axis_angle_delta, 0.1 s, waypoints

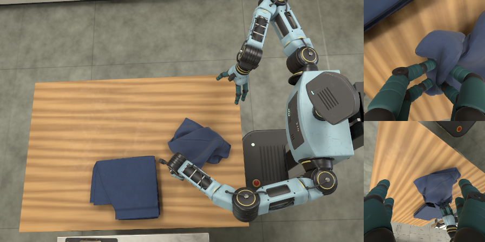R 344 -181 1055, 26 18 -95, -53 85 1, 112, tips 19 -66 131, 19 66 131, -19 66 131, -19 -66 131. L 572 139 873, 0 0 -100, -39 -92 0, 3, tips 18 30 130, 19 11 125, -19 9 125, -19 27 130. Base. Camera 499 382 2420, 4 -30 -95, -100 2 -5

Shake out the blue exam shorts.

right position: 0.0 0.0 0.0; ring: 0.0 0.0 0.0
left position: 0.0 0.0 3.8; rotation: -0.40 0.92 0.05 0.4; gripper: 0.0; thumb: 0.0 -2.8 -1.0; index: 0.0 2.5 -2.4; middle: 0.0 2.7 -2.5; ring: 0.0 -4.2 -2.2
base: 0.1 0.1 0.0
